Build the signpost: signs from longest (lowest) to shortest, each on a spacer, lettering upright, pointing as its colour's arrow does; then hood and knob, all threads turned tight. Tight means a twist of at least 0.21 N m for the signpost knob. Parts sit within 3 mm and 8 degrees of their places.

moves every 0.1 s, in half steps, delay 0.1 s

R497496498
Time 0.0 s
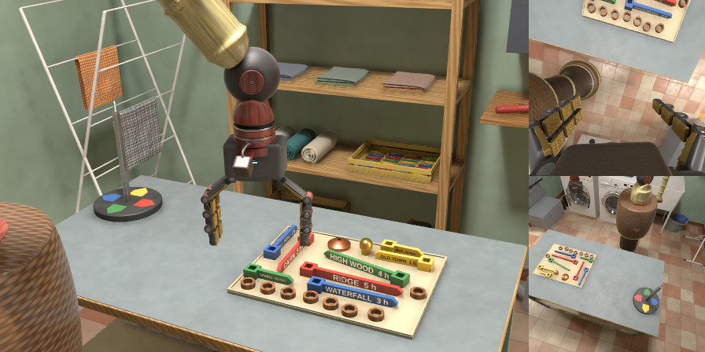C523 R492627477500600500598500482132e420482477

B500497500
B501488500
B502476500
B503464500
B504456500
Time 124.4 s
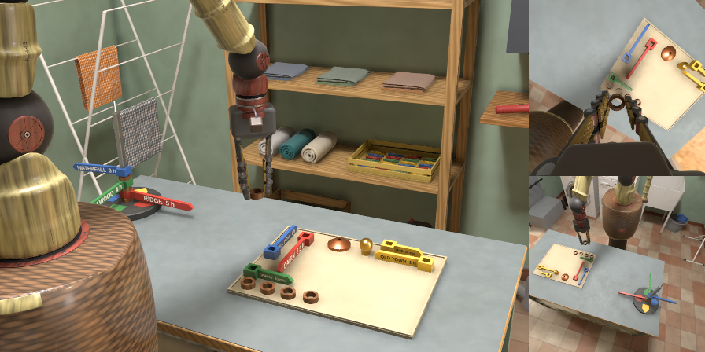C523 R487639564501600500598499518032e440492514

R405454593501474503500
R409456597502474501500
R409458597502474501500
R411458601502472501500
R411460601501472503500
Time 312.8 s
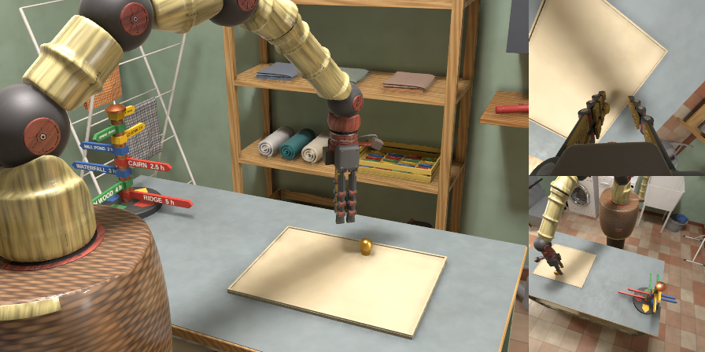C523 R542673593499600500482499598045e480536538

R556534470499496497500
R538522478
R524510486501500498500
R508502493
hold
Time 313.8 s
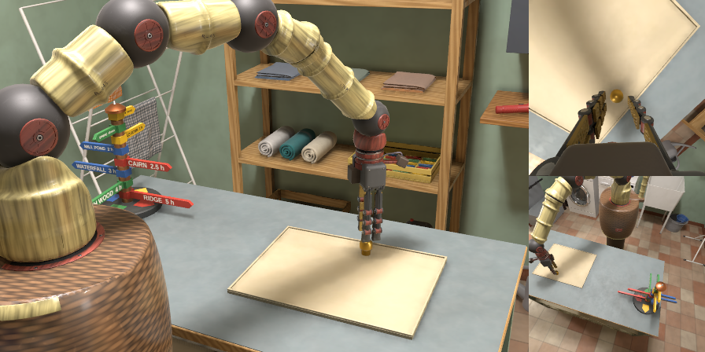C523 R554681587499600500479500598045e488548535

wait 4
R494496499
R493496500
hold
hold
hold
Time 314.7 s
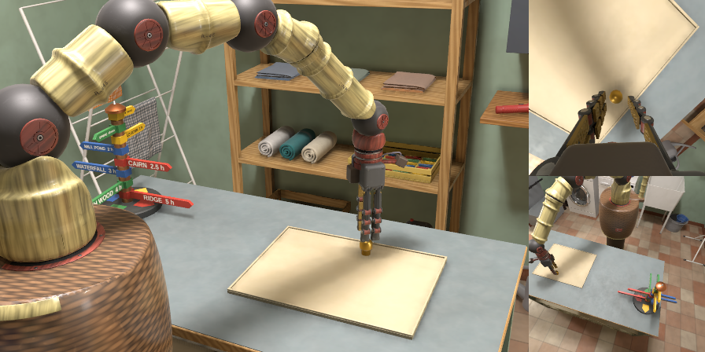C523 R554681587499600500479500598045e488547535

R497504498
R497516498
R497530498
R498536499
R498530499
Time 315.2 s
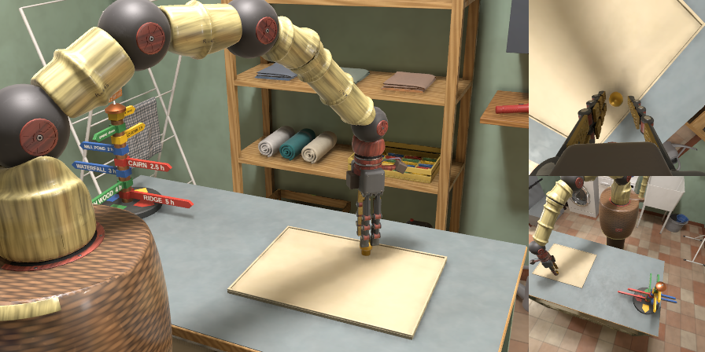C523 R553686587499600500479500598045e488550536

R498518499
hold
hold
hold
R497496498501500498481
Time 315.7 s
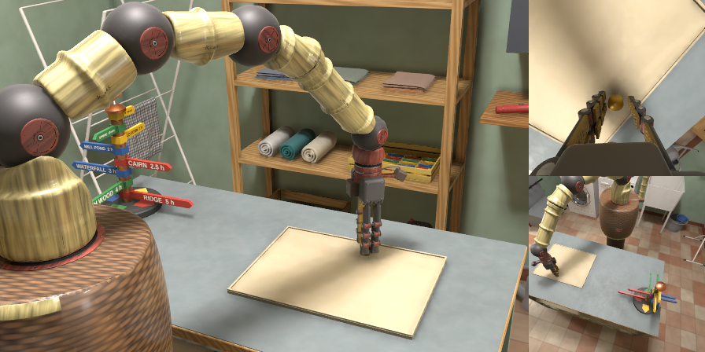C523 R554690588499600500479500598045e489554536

hold
hold
hold
hold
hold
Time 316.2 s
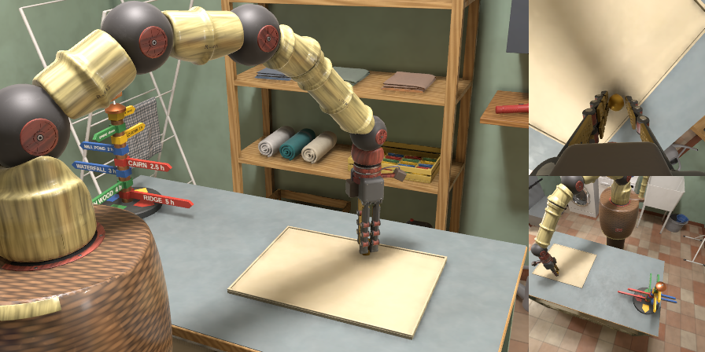C523 R554690587500600501479499598032e489554536

hold
hold
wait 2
R497486498
R497474498
R496452500
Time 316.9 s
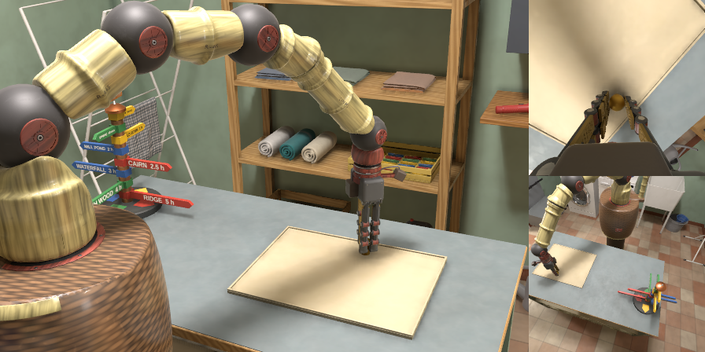C523 R553690587500600501479500598031e489554536

R492436502500498500500
R476420509500496500500
R457416519497492501500
R432418530497488501500
R412426539499484502500
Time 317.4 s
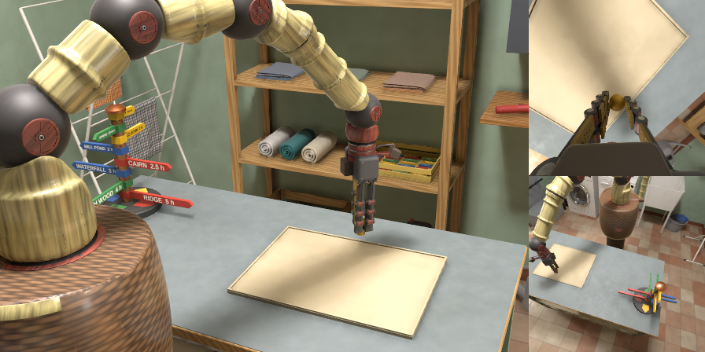C523 R549675589500600501476500597031e484540536

R400434546500482500500
R396436548500480500500
R391438548499480502500
R391438548501480503500
R390438550501480503500
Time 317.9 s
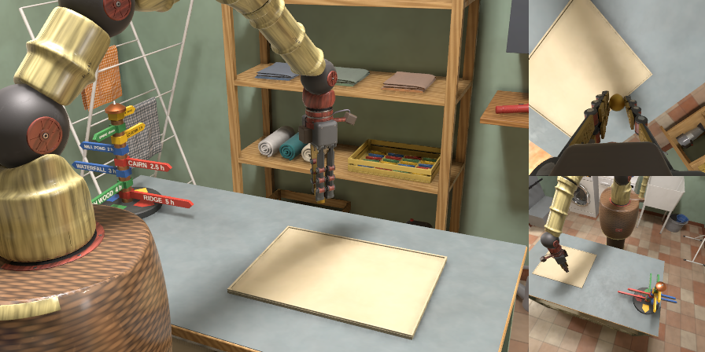C523 R524658601501600500461500592031e469523540

R392438551499480502500
R390440550499480502500
R390438550500480500500
R390438550502480501500
R391438548501480503500
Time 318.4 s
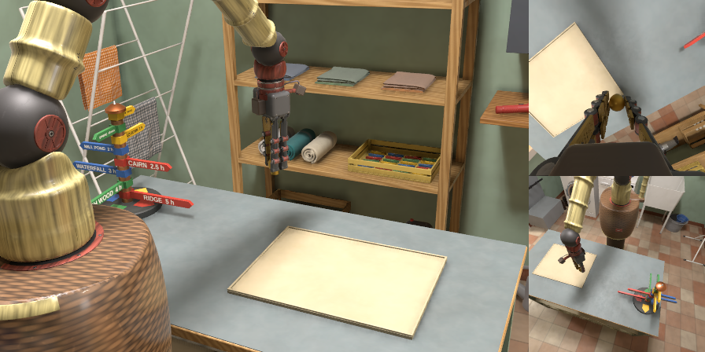C523 R497644614501600500445501584031e451510543

R393438549501480503500
R392438551499480502500
R392440551499480502500
R390440550500480500500
R390440550502480501500
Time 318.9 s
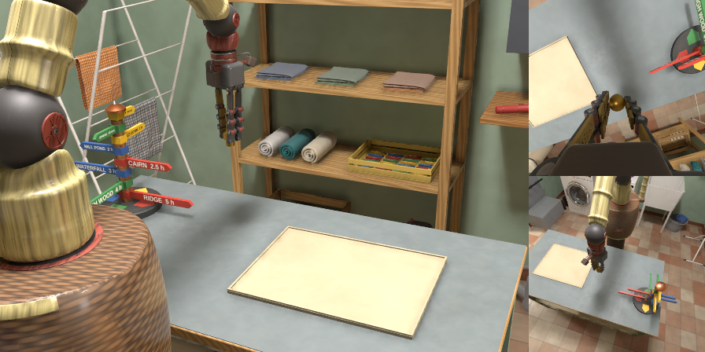C523 R470629627500600500431501573031e436503545

R391438548502480501500
R393438549501480503500
R395440550499480502500
R395442550499480502500
R392448551502480501500
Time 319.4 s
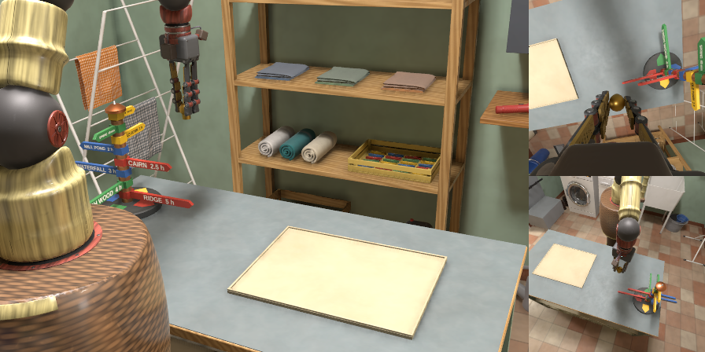C523 R442614640500600500419500559031e422499547

R390454550502480501500
R389460549502480501500
R388472550501480503500
R390484550501480503500
R400496546500484500500
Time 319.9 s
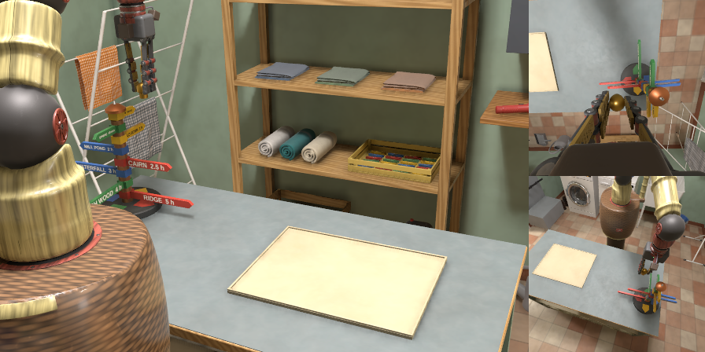C523 R413604654500600500410500544031e409502554

R411500541502488501500
R432502530502492501500
R451500520
R472498509502498501500
R485498503
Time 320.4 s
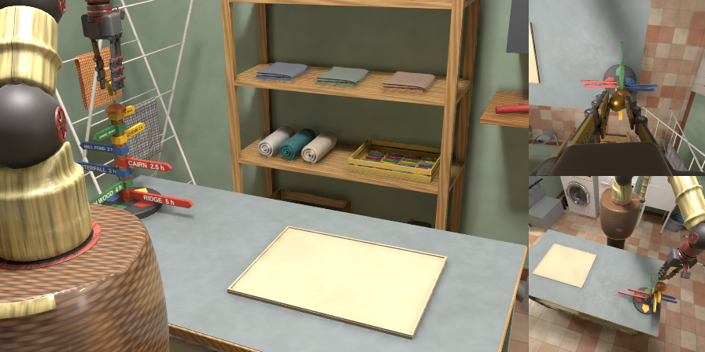C523 R391605665501600500406501535031e399511561

hold
R501496498
hold
hold
hold
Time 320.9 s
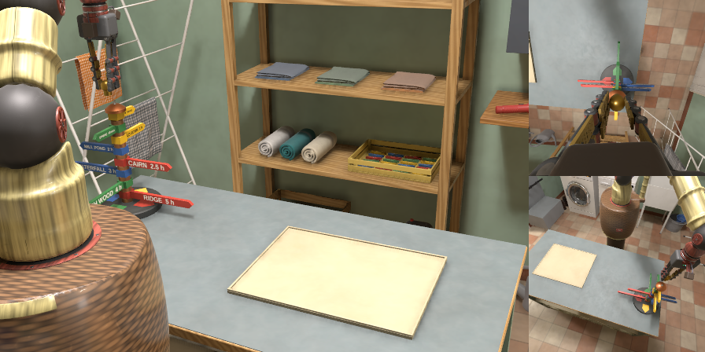C523 R389605665500600500406500534031e398512562

hold
hold
R506496494
R507496495
hold
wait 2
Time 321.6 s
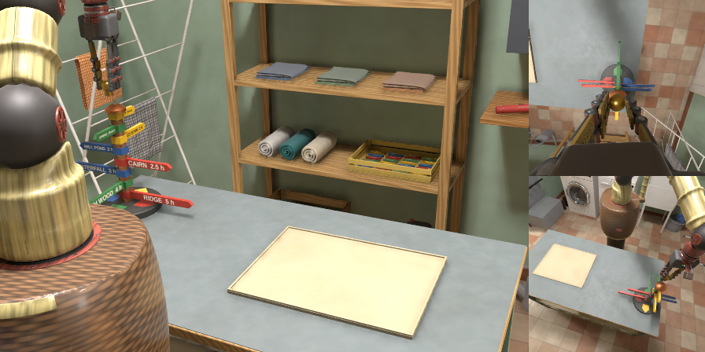C523 R390605665500600500406500534031e398512562

hold
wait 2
R503498502
R506504510
R510512519
R510518522
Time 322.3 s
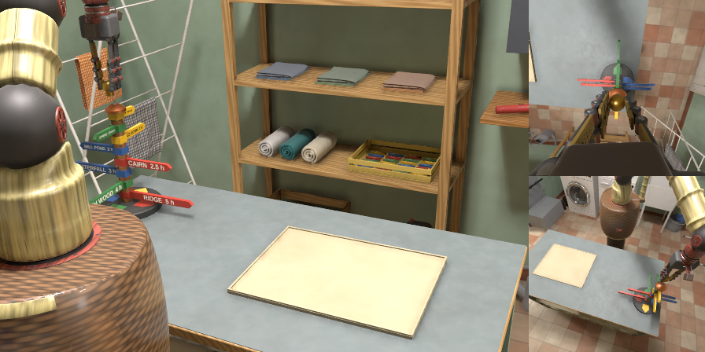C523 R390606667500600500406500534031e398513563

R508514514
R504508505
hold
hold
hold
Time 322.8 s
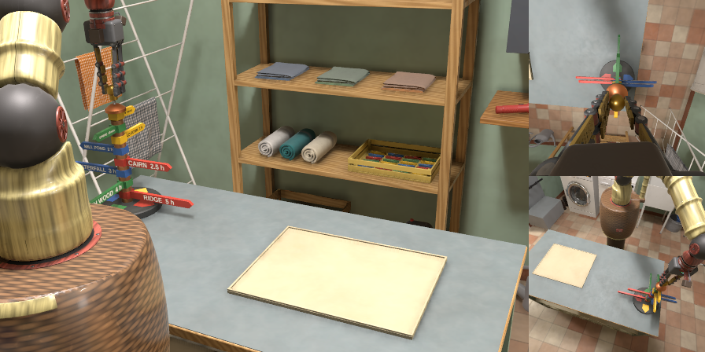C523 R391610670500600500406500534031e399518566

hold
hold
hold
R502498497
R502500497
